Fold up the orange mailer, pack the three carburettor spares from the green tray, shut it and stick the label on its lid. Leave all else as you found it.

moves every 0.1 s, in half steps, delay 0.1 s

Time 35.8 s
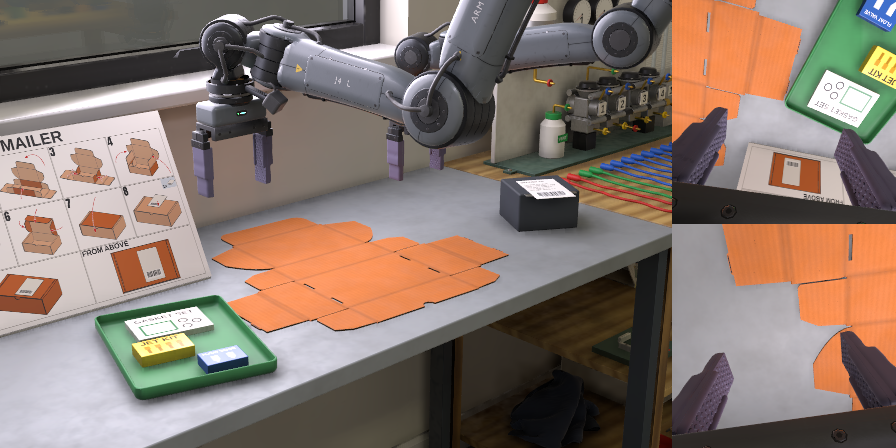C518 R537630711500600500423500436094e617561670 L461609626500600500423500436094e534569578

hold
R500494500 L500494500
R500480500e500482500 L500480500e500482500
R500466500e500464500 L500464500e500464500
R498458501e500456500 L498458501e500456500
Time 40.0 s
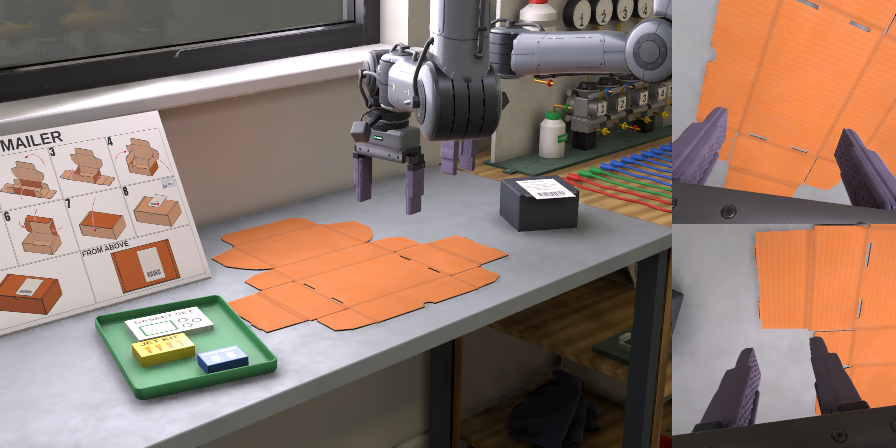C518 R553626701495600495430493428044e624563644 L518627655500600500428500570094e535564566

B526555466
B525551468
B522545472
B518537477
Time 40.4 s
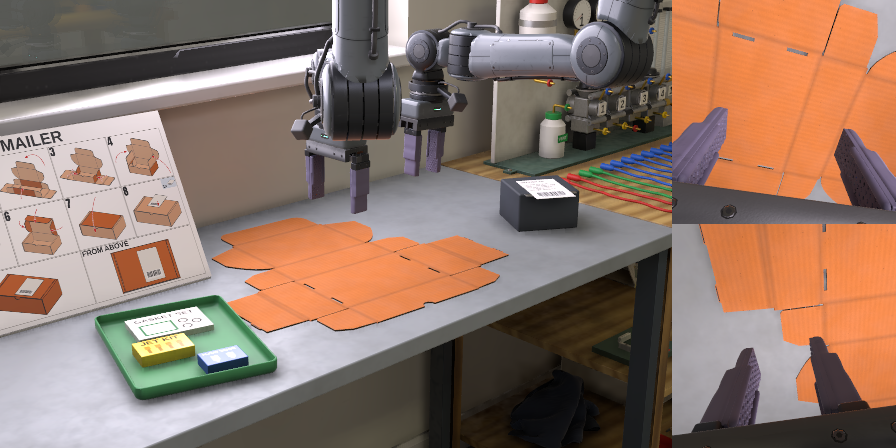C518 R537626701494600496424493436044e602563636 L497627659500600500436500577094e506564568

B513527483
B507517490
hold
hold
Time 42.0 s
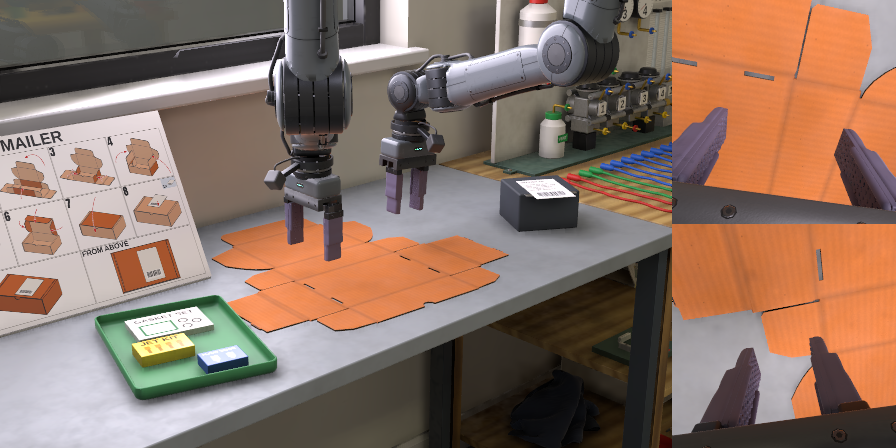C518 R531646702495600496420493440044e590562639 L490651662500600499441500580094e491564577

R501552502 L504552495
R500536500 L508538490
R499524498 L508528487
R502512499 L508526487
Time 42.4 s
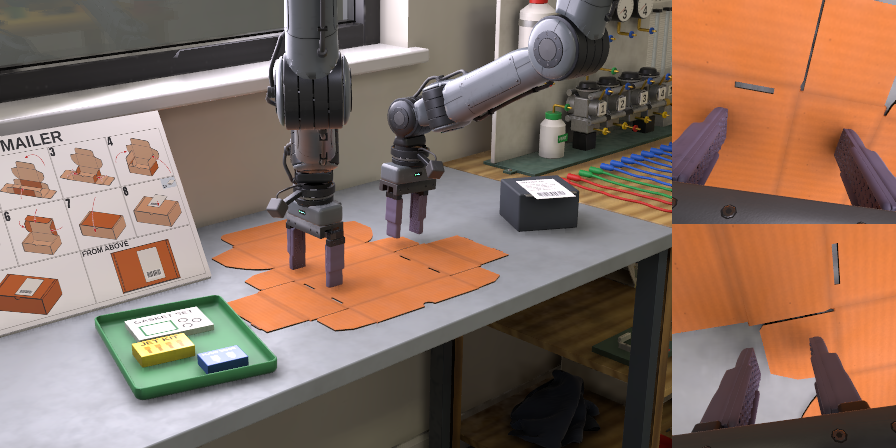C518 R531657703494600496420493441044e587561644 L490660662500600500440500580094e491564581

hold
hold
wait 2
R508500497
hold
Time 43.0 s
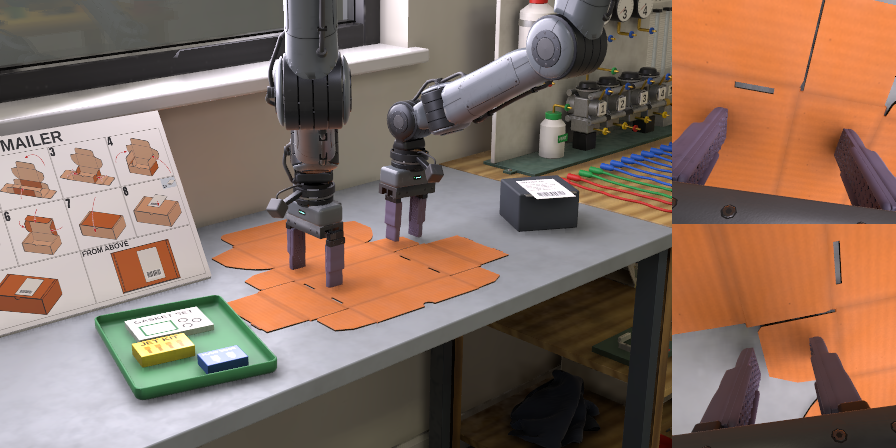C518 R531657703494600496420493440044e587561644 L490660662500600500440500580094e492564581

hold
hold
R503510498
R502518496 L508528487
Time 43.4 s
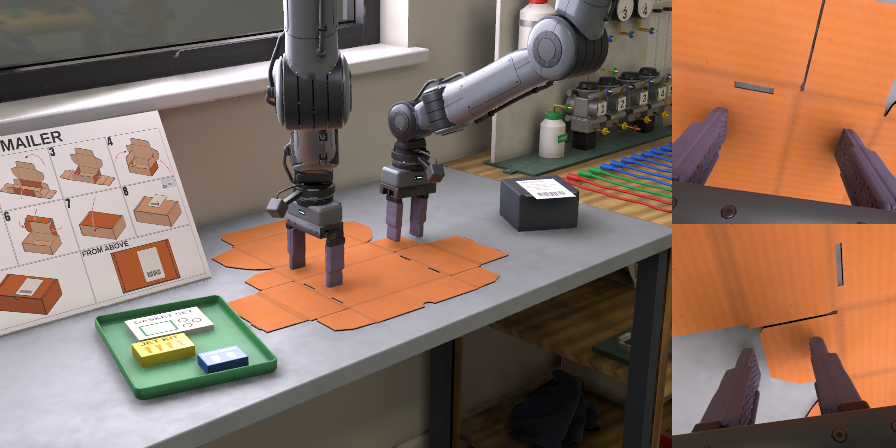C518 R531658703494600496420493441044e587561644 L490660662500600500440500580094e492564581

R498512494
R494502492
R492502488
R492500488
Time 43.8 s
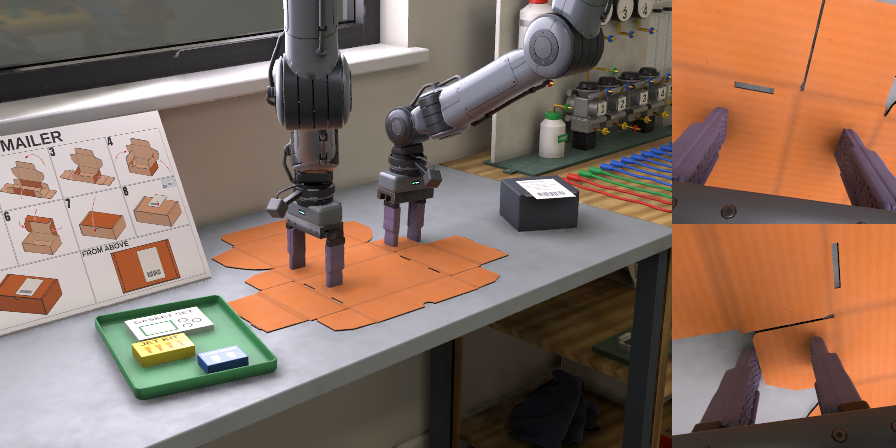C518 R530660702495600496420493441045e586560645 L490660662500600500440500580094e492564581

R494494487
R494488487
R494480487
R490474485
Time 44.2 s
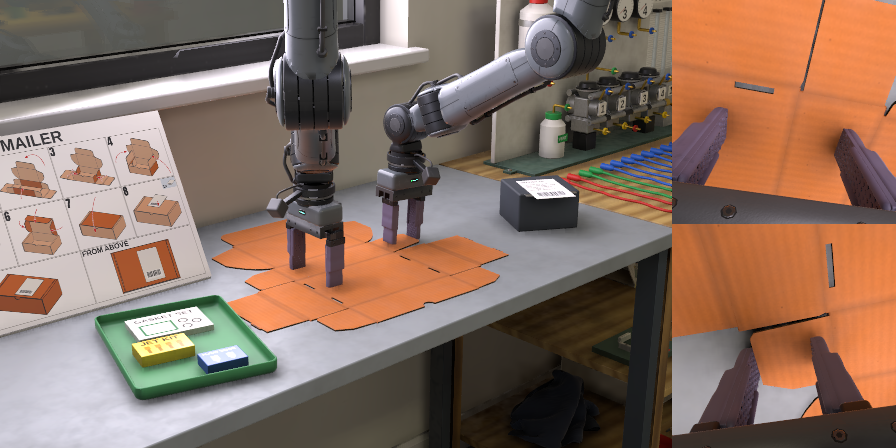C518 R530658702495600497420494441046e586561644 L490660662500600500440500580094e491564581

R485466481
R476460475498500501500
R466460467500500500500
R456466460502498499500
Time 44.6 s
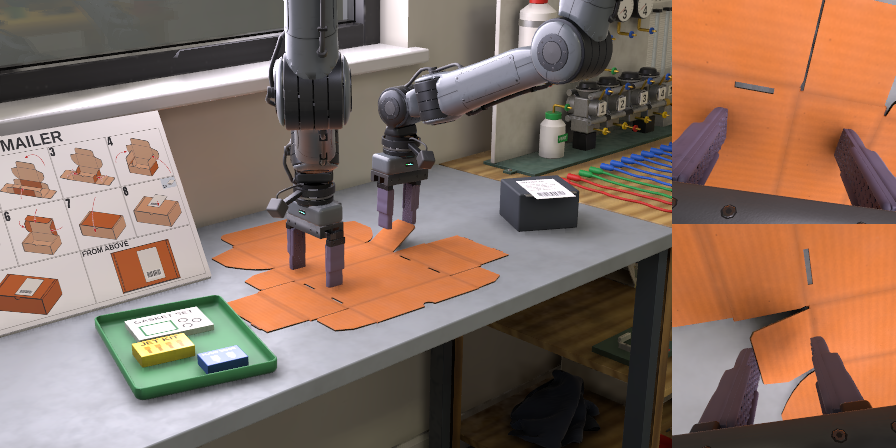C518 R527649699496600497419495441046e588562641 L490660662500600500440500580094e491564581

R449478452502498499500
R446496452500500500487
R451518456498500501500
R459540460
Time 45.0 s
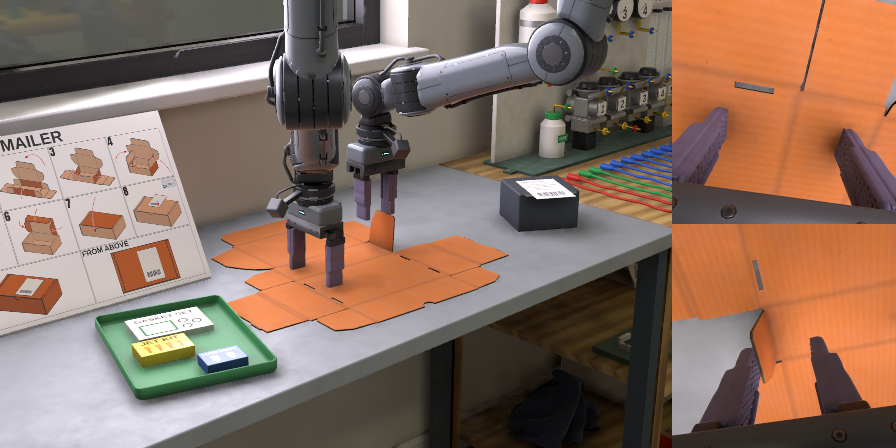C518 R516643691500600500419499441044e586561639 L490660662500600500440500580094e491564581

R471558471499498503500
R490568485
R496552491
R499532496
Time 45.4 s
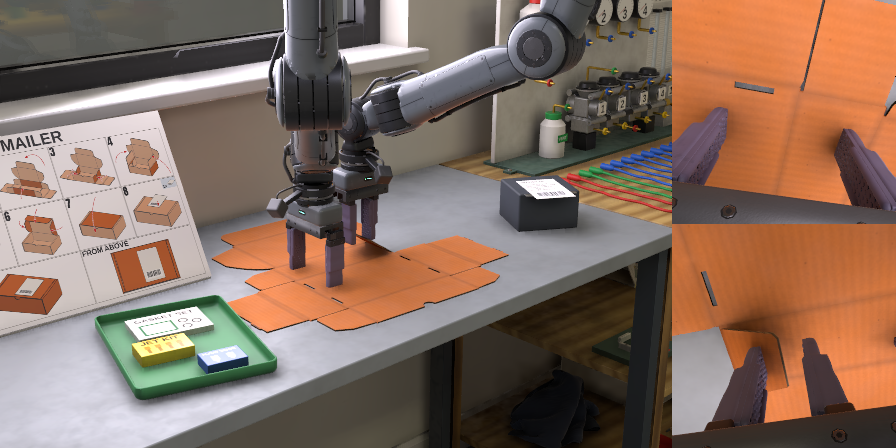C518 R509654686499600499420499441033e579560641 L490660662500600500440500580094e492564581

R509498503
R514466507
R529454514
R543456524
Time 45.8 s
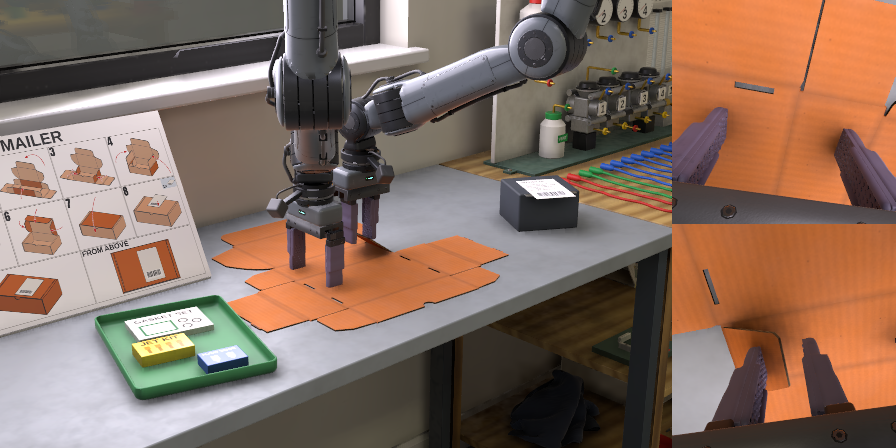C518 R510651687498600499420498440033e579560641 L490660662500600500440500580094e492564581

R549468530
R544476526
R534472511499496498500
R525468491500490500527
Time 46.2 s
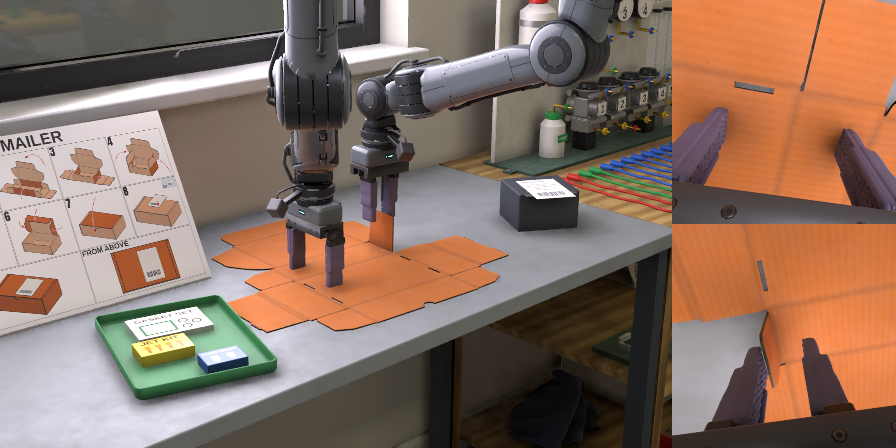C518 R519644693498600499420498440033e587562639 L490660662500600500440500580094e492564581

R527478468502478499500
R535492448503462498500
R540500434504452499500
R543504431503448501500
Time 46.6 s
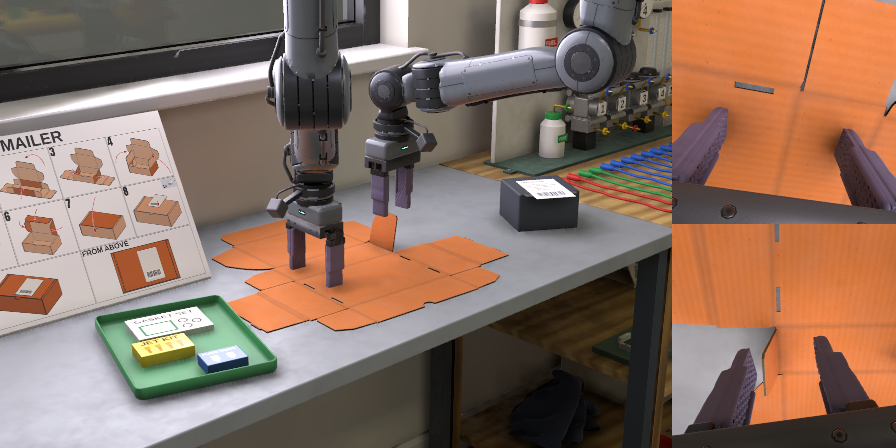C518 R525639685499600501435500424058e595563633 L490660662500600500440500580094e492564581

R541506429503446501500
R536506428504446499500
R528508426504446499500
R519510427503446501500
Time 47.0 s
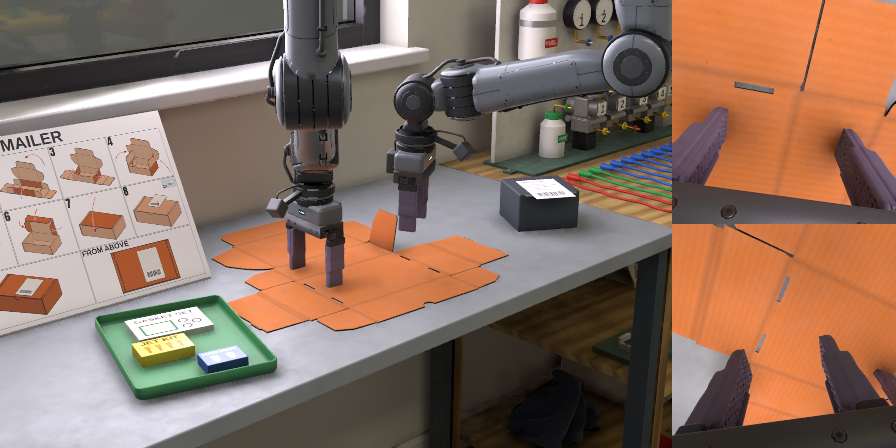C518 R532640669498600504471503404060e611563628 L490660662500600500440500580094e492564581

R509514424502446499500
R503518421503446498500
R494520420503448498500
R489522418501448497500
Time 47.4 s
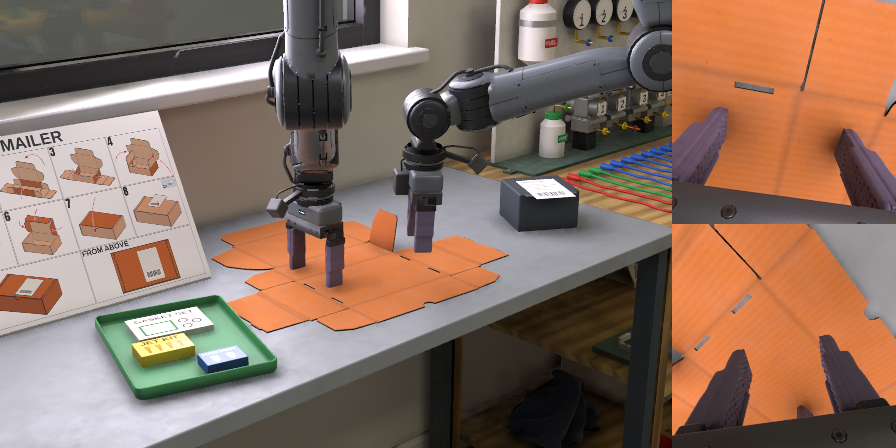C518 R533643653496600505513506401060e619562632 L490660662500600500440500580094e492564581

R482522416501446497500
R481524419502448499500
R487526434502458499500
R492530452502470499500
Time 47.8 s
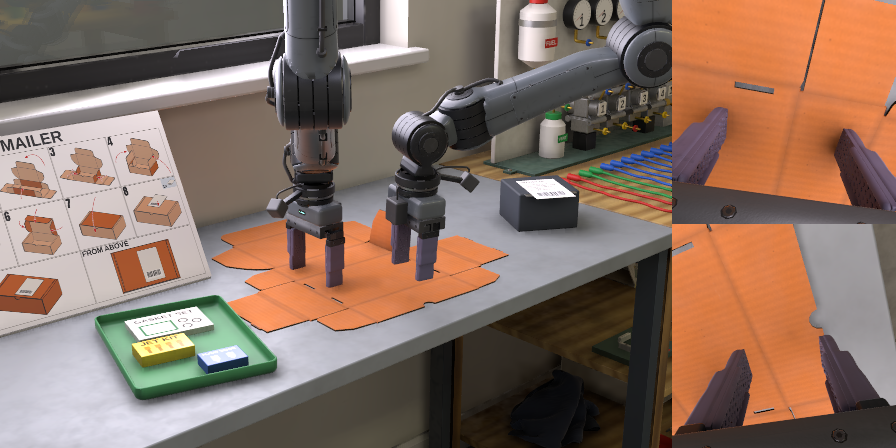C518 R528649635496600506550507414060e615562640 L490660662500600500440500580094e492564581

R497536473499482498500
R501540490
R505526497
R503508498500500500500
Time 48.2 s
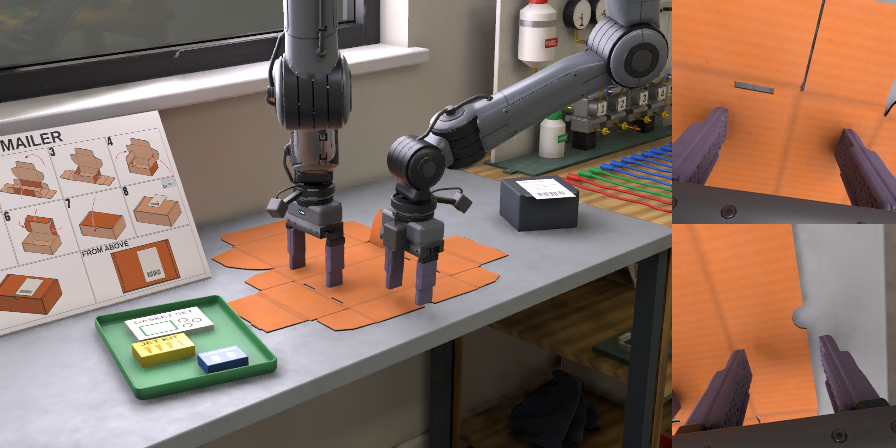C518 R527656631496600505559506420060e609562642 L490660662500600500440500580094e492564581

R503500498
hold
hold
hold
R504508499
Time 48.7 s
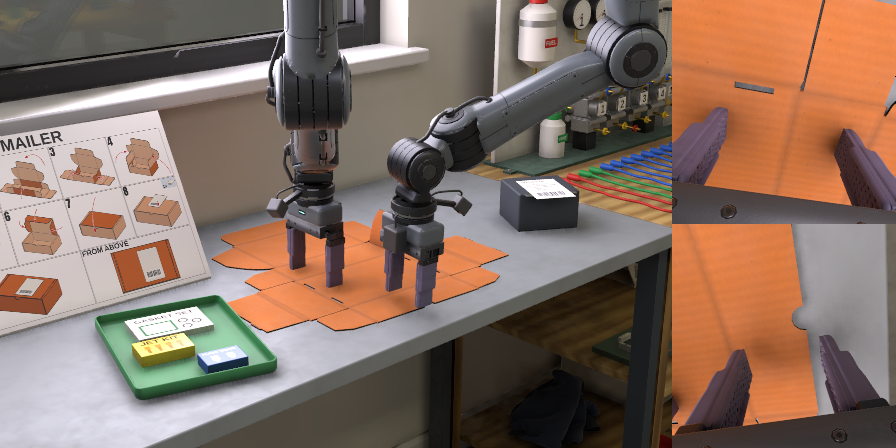C518 R527656631496600505559507420060e609562642 L490660662500600500440500580094e492564581

R503514501
R503516501
R503514501
R497508507
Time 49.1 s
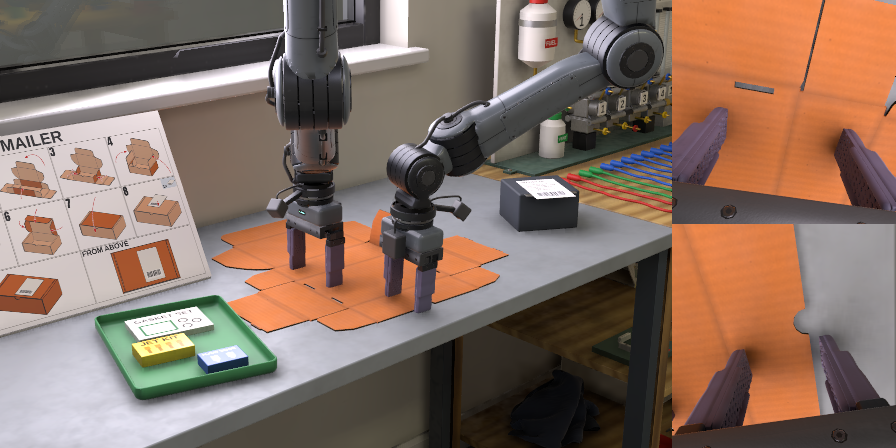C518 R527659631496600505559507420060e608562642 L490660662500600500440500580094e492564581

R491502516
R487502521
R487500521
R487494521
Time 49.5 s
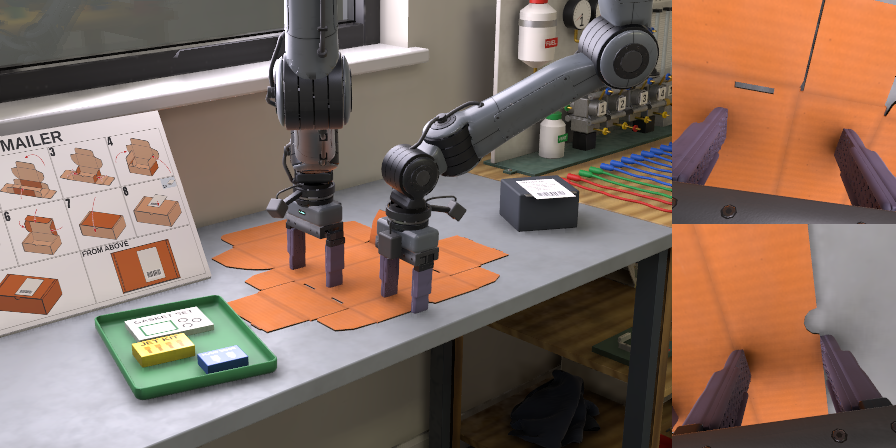C518 R525660633497600504560505420062e606562642 L490660662500600500440500580094e491564581

R487484523
R483472526 L510530486
R480466528505502504507 L510530486500502500500
R475458531
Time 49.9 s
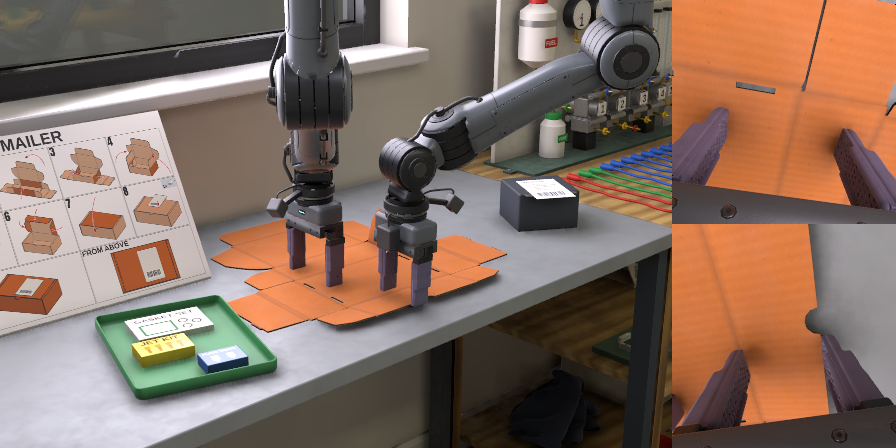C518 R525657633498600503560504420063e606563641 L490659662500600500440500580093e492564581

R469452540506502508500
R460452551510502515500
R455460562514502522500
R457476565511502534500
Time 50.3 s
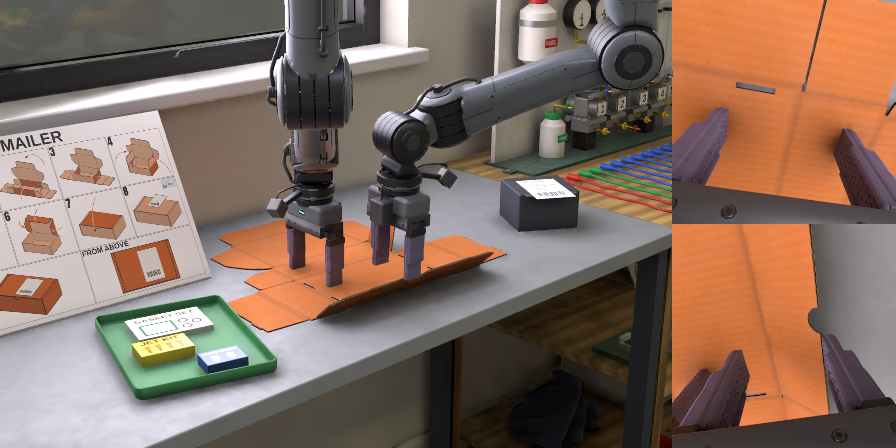C518 R521646638496600504561505421064e607563640 L490660662500600500440500580093e491563582

R465496562507500543490
R480514549510496547483
R493528536513494544469
R501550526518494534500
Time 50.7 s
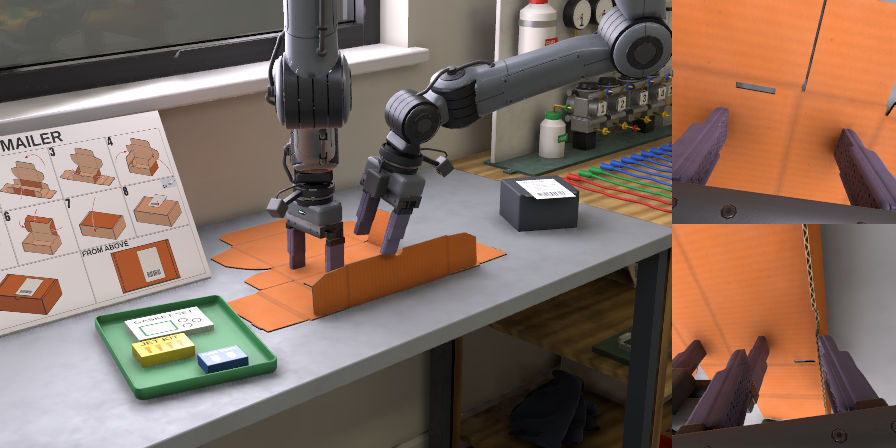C518 R514640649469595506557524422052e614560649 L490660662500600500440500580093e492563581

R502564525523496523500
R494552523519498518500
R493538519514500510500
R499534513
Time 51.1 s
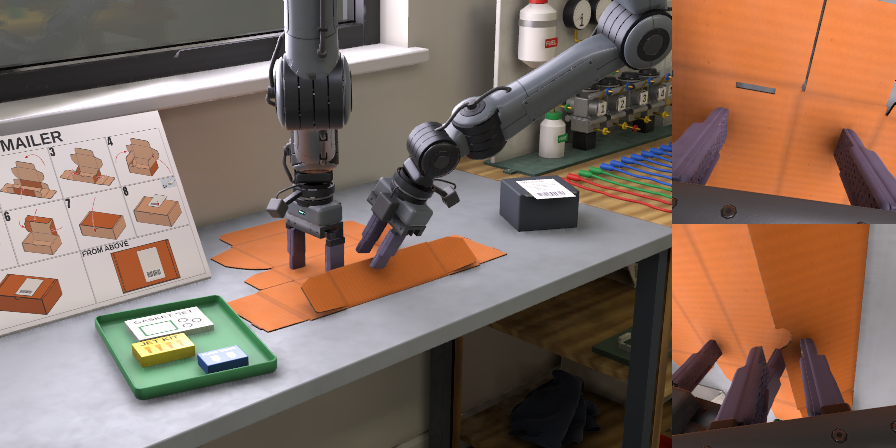C518 R512649653454588516554542427029e616558655 L490660662500600500440500580093e492564581

hold
hold
R504520507500500500503
R511502502497500495500
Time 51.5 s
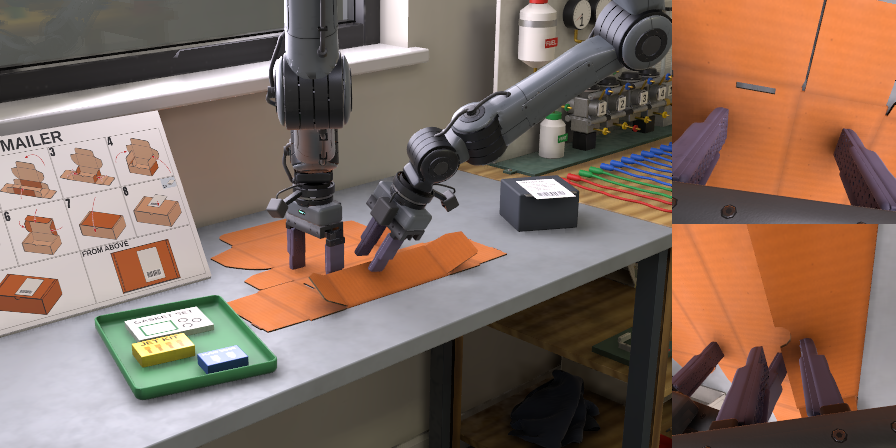C518 R512650654454587518554543428029e615558655 L490660662500600500440500580093e492564581

R524482496492502488507
R550464488491504480500
R570456479491506475520
R584462475489504473500
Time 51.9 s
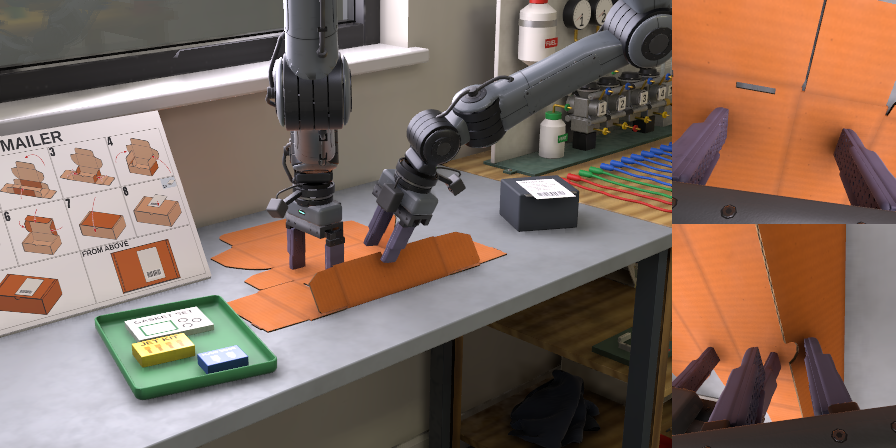C518 R518645652464592513556533424043e619557655 L490660662500600500440500580093e492564581

R594472475488504472514
R603482484491504472500
R604490493491502475500
R604498505492500481500
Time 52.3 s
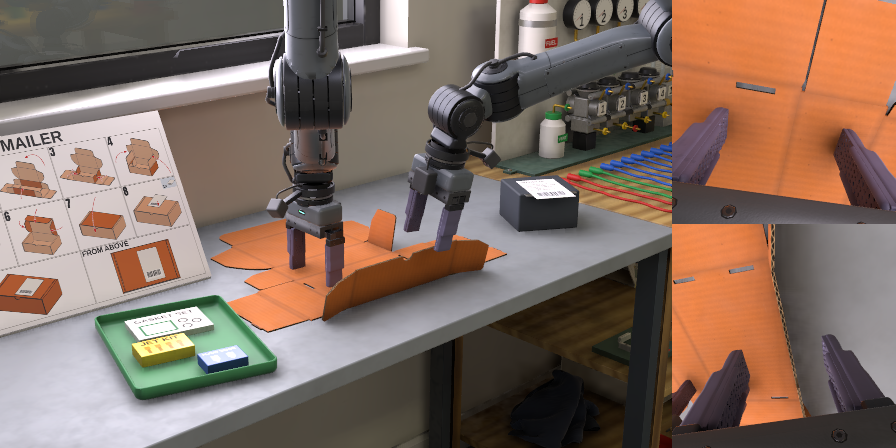C518 R538639648483598507559515421064e630556650 L490660662500600500440500580093e492564581

R604504515494500484500
R604508522494502484500
R597508519494502484500
R581508513497500488500
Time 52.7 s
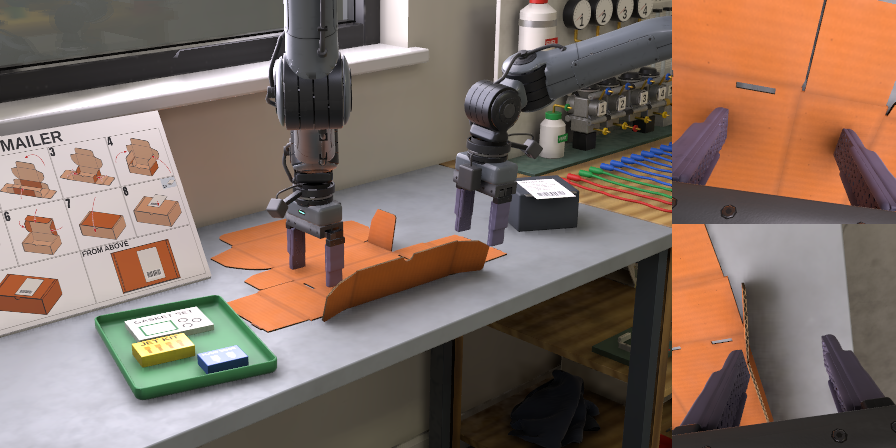C518 R560640652495600502559505420064e641552644 L490660662500600500440500580093e492564581

R560506510497500492500
R534502504
R513502498
hold
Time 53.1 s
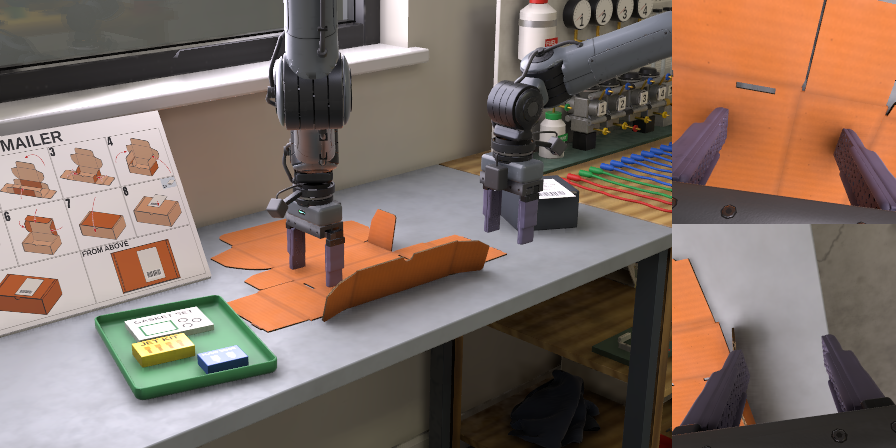C518 R570640654499600500559501419064e647549644 L490660662500600500440500580093e492564581

hold
R503520501499498498500
R501536504
R492534510
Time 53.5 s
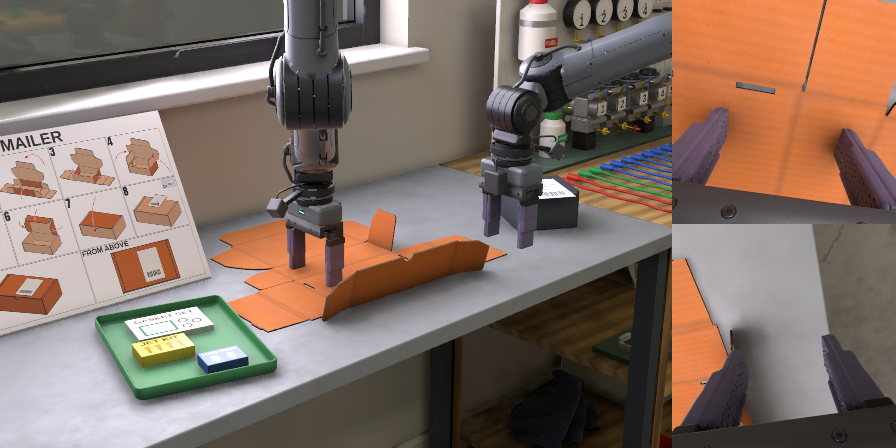C518 R569643654500600500560500420064e647549644 L490660662500600500440500580093e492564581

R482522519
R466510535
R451504545
R435502529
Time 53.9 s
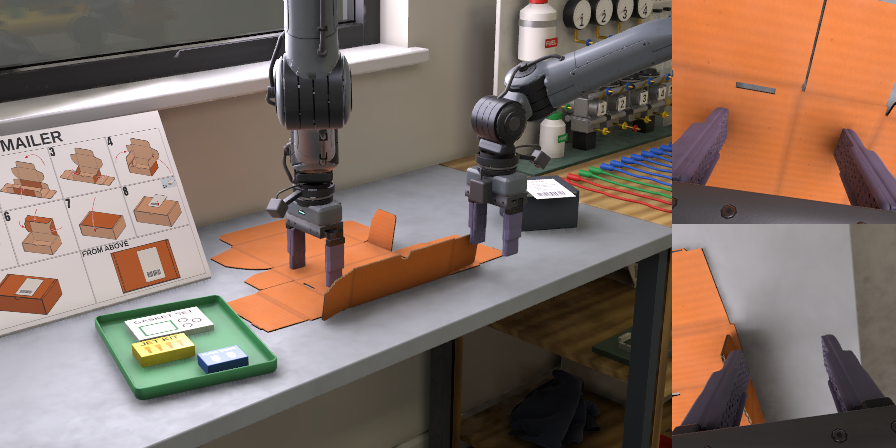C518 R563647661500600500560500420064e640552647 L490660662500600500440500580093e492564581

R425500507500500500492
R425500481
R435500464500498500460
R456500467500500500460
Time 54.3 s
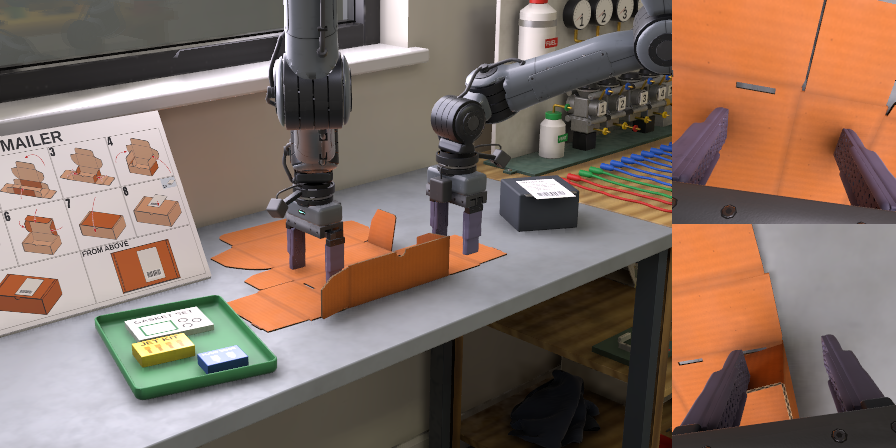C518 R547648661500600500560500420064e626558647 L490660662500600500440500580093e492564581

R474500476500500500460
R487502485500500500460
R487502487500500500471
R484502491
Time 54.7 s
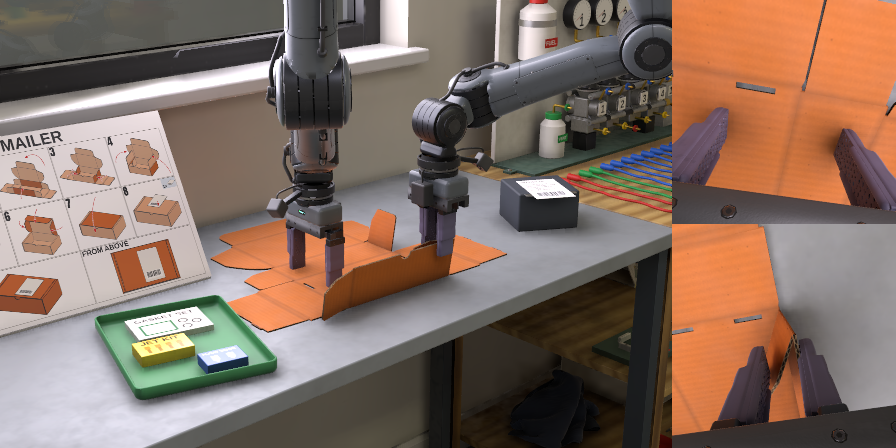C518 R540648657500600500560500420024e620560646 L490660662500600500440500580093e492564581

R486502493500500500516
R492500496
R499494498500500500537
R501484502
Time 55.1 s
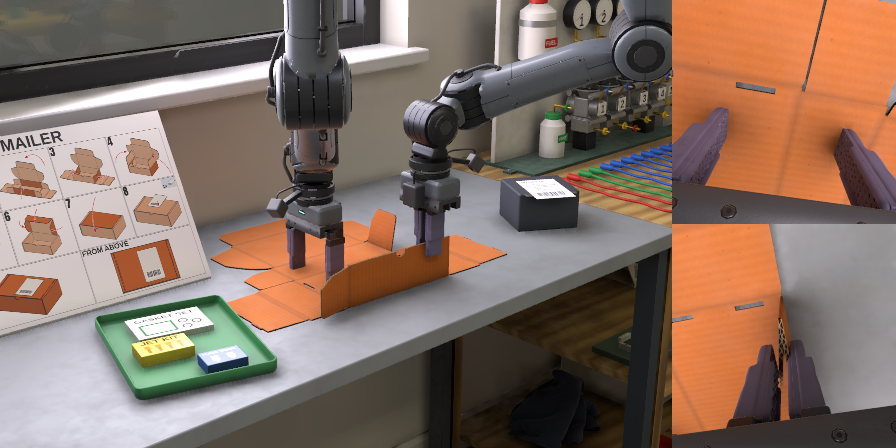C518 R537648656500600500560500420017e617560646 L490660662500600500440500580093e492564581

R503474501
R499462503
R495458511500500500540
R481472529500500500540
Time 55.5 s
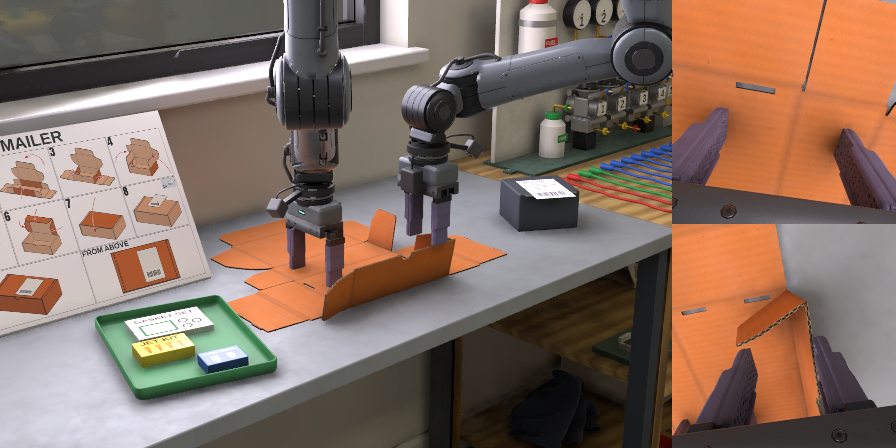C518 R536640658499600500560501420056e616561643 L490660662500600500440500580093e492564581

R469494547499500498530
R456504568
R449512575
R450524569
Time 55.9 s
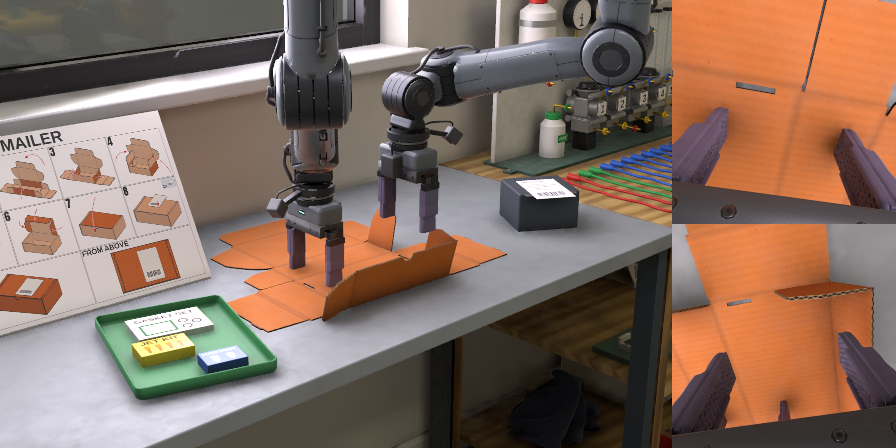C518 R528639670500600500560500420093e606562645 L490660662500600500440500580093e492564581

R460538558
R471558543
R480574531 L510526486
R491570516 L506508491
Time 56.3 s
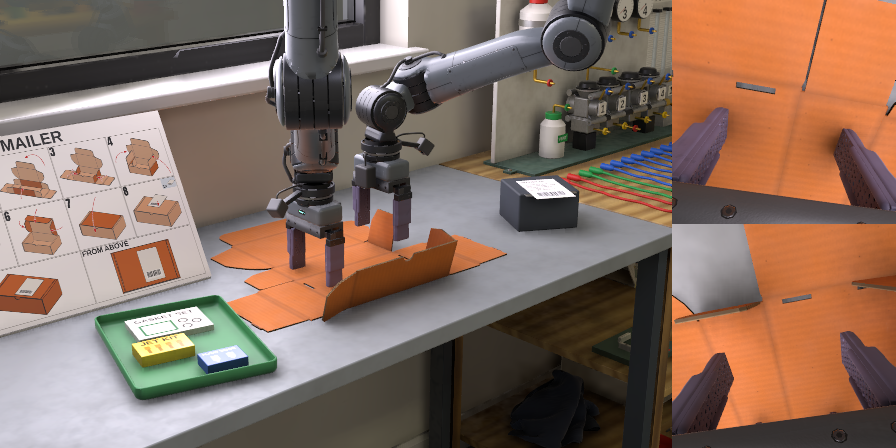C518 R518649682500600500560499420094e593558657 L490660662500600500440500580093e492564581

R502558503 L501486494500500500487
R511544491 L497462485
R510530486 L493444471
R508520487 L498438446
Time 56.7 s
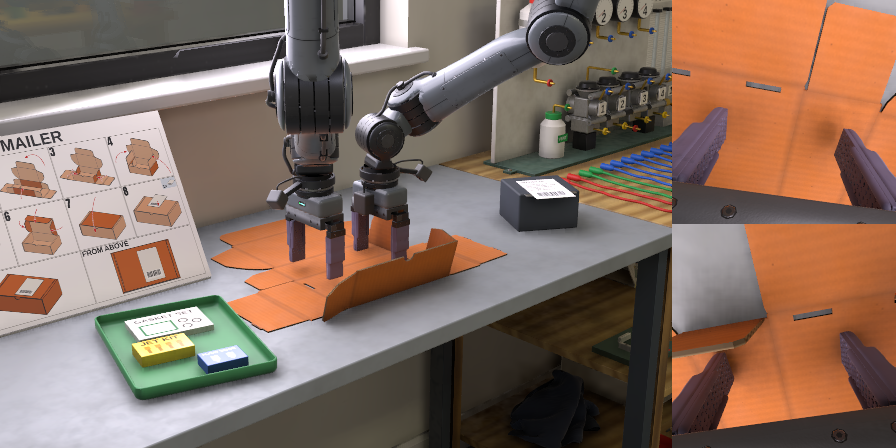C518 R518660683500600500560500420093e587556660 L490654660500600500440500580094e491564578

L502434424500500500472
L511448408
L519464398
L525474394
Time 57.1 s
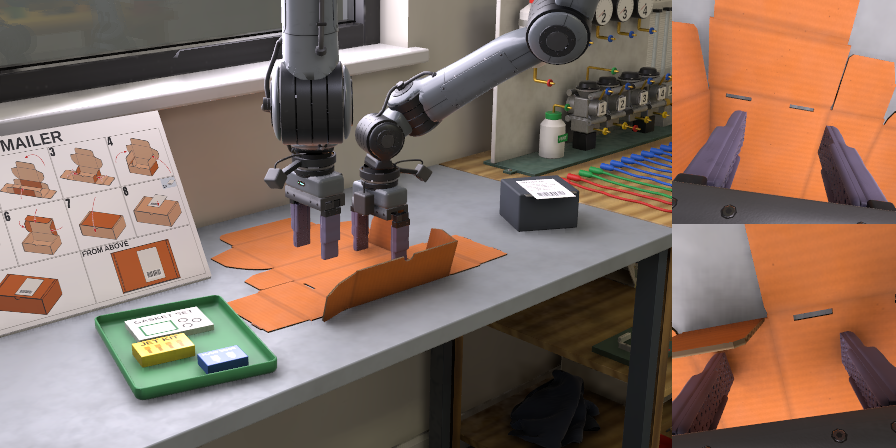C518 R518660684500600500560500420093e587556660 L491642644500600501440499580064e491563559

L527478393
L530484393e490464410
L532490397e483460417
L536496406
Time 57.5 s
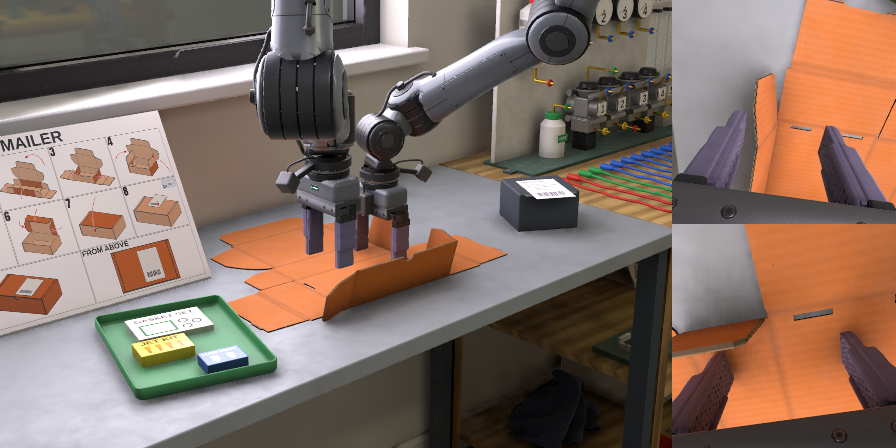C518 R518660684500600500560500420093e587556660 L497637621500600501440499580064e489556537

L533504420
L524516443
L512524468
L504518485
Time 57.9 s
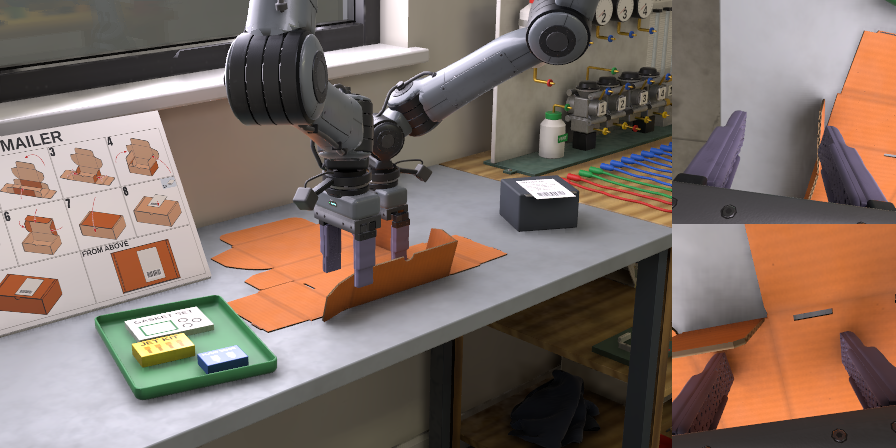C518 R518660684500600500560500420093e587556660 L503639606500600501440499580064e482549526

hold
L499502496
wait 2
L501500497
L502500496
hold
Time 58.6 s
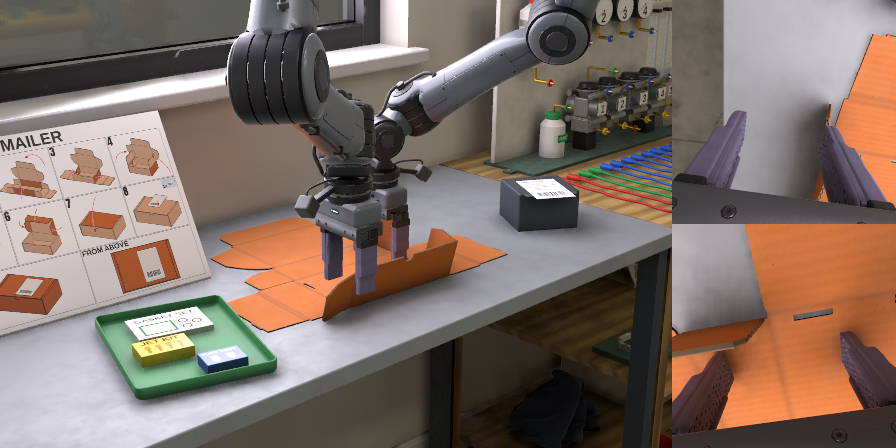C518 R518660684500600500560500420093e587556660 L503641606500600501440500580064e483548525

hold
L499500496
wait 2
L506518494
L506534494
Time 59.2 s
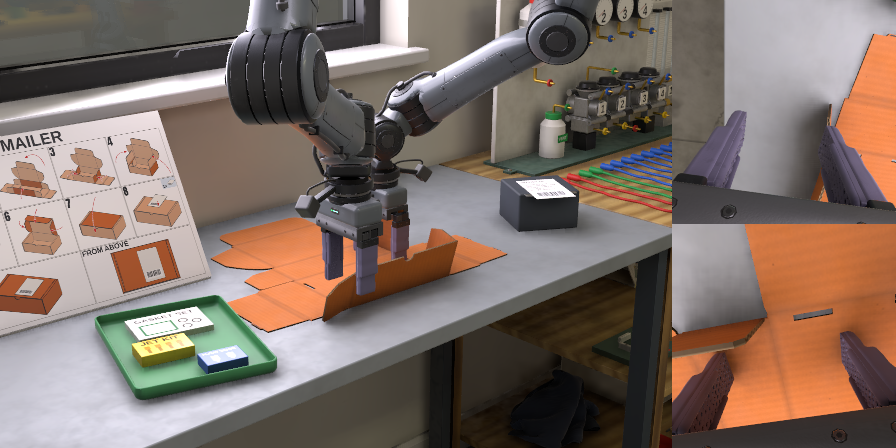C518 R518660684500600500560500420093e587556660 L503641605500600501440500580064e483548525

L499532503
L490524517
L477514537
L469506557
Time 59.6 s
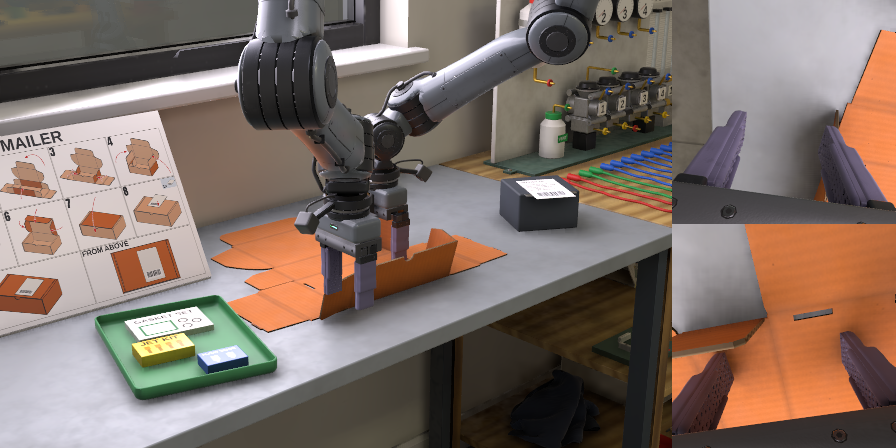C518 R518660684500600500560500420093e587556660 L502647608500600500440500580064e485550528

L480500571
L504500574500500500492
L532500573
L548500561500502500470
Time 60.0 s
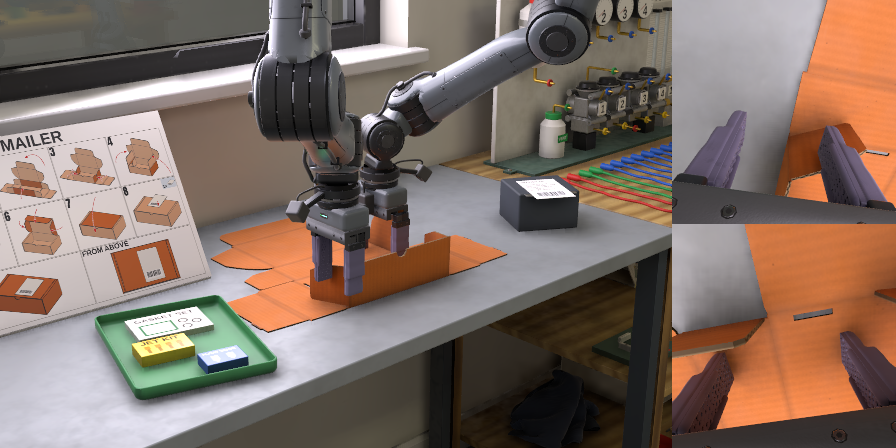C518 R518660684500600500560500420093e587556660 L500648624500600500440500580064e488557539

L543498543
L533498524500500500460
L522502512499500498460
L513504513499500498474
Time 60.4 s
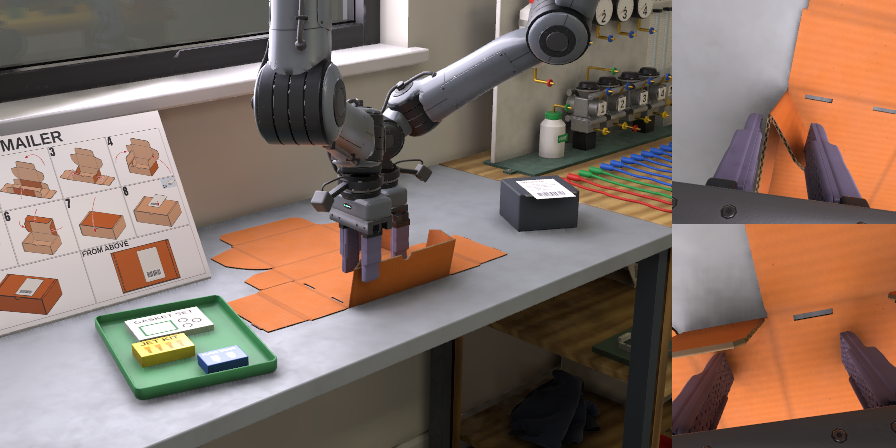C518 R518660684500600500560500420093e587556660 L509648633500600500440500580032e488561550

L512504514500500500500
L512500514500500500527
L506496508
L499494503500500500537
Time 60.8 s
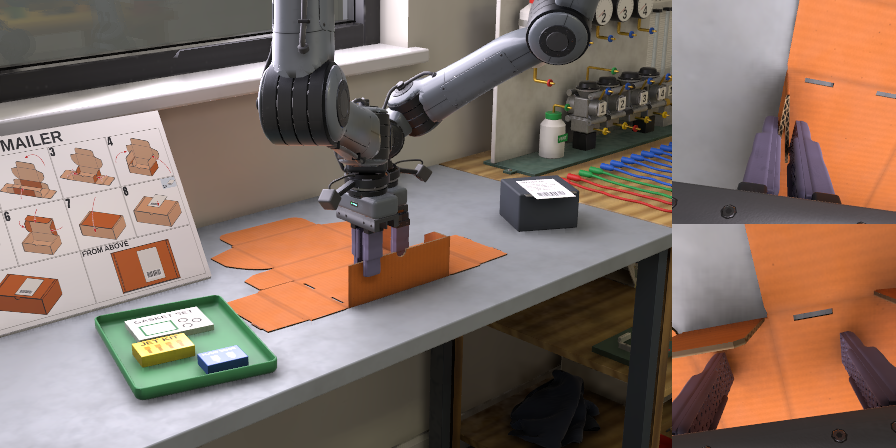C518 R518660684500600500560500420093e587556660 L511648636500600500440500580013e489562554

L497484499
L497474499
L493462500500496500500
L489456502500492500500
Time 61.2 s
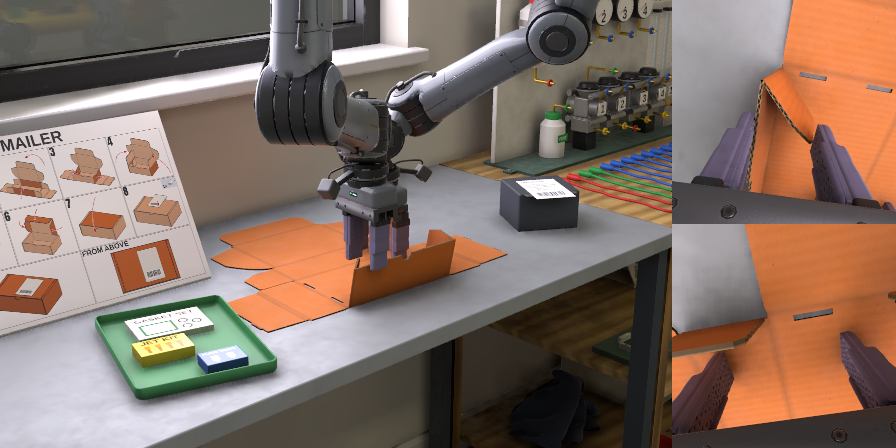C518 R518660684500600500560500420093e587556660 L510643637500600500440500580050e488562554

L491470501500494500500
Le487498499
Le479500502
hold
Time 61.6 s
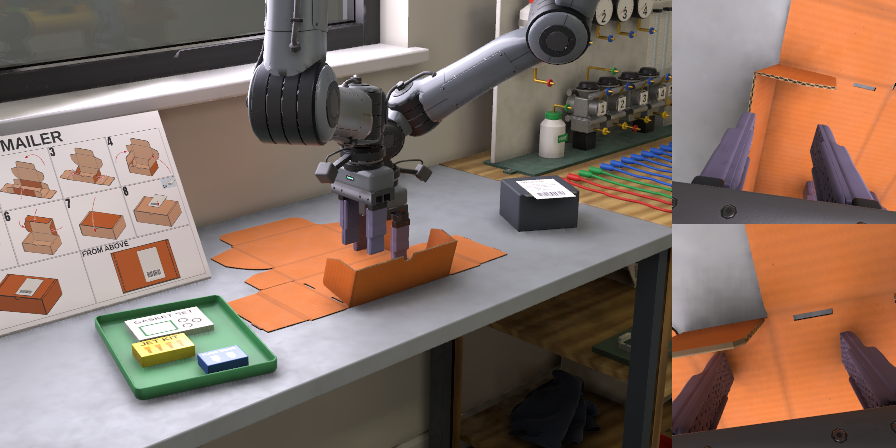C518 R518660684500600500560500420093e587556660 L509638638500600500437499578050e486561553

Le486500504
Le481500508
L488500501500492500495
L468500510503470501500
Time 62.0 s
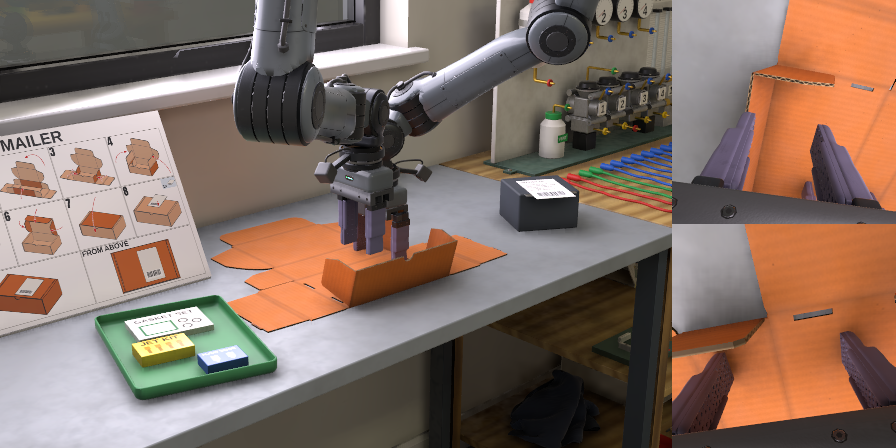C518 R518660684500600500560500420093e587556660 L508638638499600501436499577050e482561554

L447498518506452501500
L438500522507446503500
L436504523507444503500e500500507
L436506523506442501500e503502512
